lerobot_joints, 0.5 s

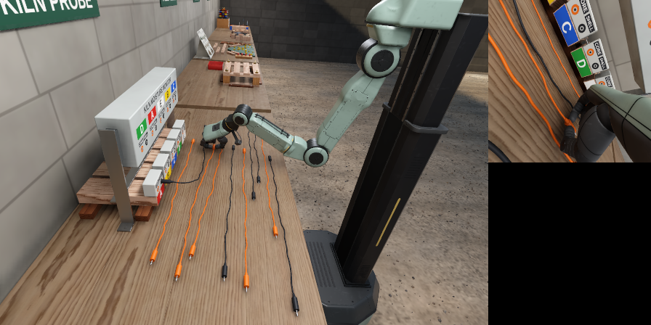R joints 9 12 106 -17 -75 -22, 642 -164 3, 1 -48 -87, 100 1 0, 0, tips 22 41 128, 24 69 130, 8 53 81, -13 49 73. Torso joints 610. Base. Camera 535 939 622, -3 -85 -53, -100 0 6
{"j1.pos": 9.3, "j2.pos": 12.4, "j3.pos": 105.7, "j4.pos": -16.5, "j5.pos": -75.4, "j6.pos": -22.1, "grip.pos": 0, "thumb_x.pos": 22.2, "thumb_y.pos": 41.3, "thumb_z.pos": 128.3, "index_x.pos": 24.4, "index_y.pos": 69.1, "index_z.pos": 130.1, "middle_x.pos": 8.2, "middle_y.pos": 52.5, "middle_z.pos": 81.1, "ring_x.pos": -13.3, "ring_y.pos": 48.6, "ring_z.pos": 72.8, "t1.pos": 610.3, "forward.pos": 0.0, "left.pos": 0.0, "turn_left.pos": 0.0}

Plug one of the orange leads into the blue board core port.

{"j1.pos": 9.7, "j2.pos": 13.7, "j3.pos": 112.3, "j4.pos": -9.4, "j5.pos": -81.2, "j6.pos": -30.4, "grip.pos": 0, "thumb_x.pos": 23.3, "thumb_y.pos": 45.3, "thumb_z.pos": 126.3, "index_x.pos": 25.4, "index_y.pos": 65.2, "index_z.pos": 128.1, "middle_x.pos": 8.2, "middle_y.pos": 53.5, "middle_z.pos": 75.5, "ring_x.pos": -13.3, "ring_y.pos": 50.5, "ring_z.pos": 67.8, "t1.pos": 610.3, "forward.pos": 0.0, "left.pos": 0.0, "turn_left.pos": 0.0}
